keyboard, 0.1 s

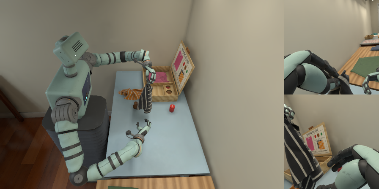R 14 837 612, -25 30 92, 94 -17 31, 40, tips 12 13 105, 18 65 105, 3 66 106. L 55 666 792, -19 72 -67, -75 33 57, 0, tips 13 -37 103, 19 -46 105, 3 -41 103. Base. Camera 1042, 1 70 72, 100 -2 0

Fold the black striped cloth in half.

R> d5 r2 w7 q1 z2 middle 0 1 0 L> e3 middle 0 1 1
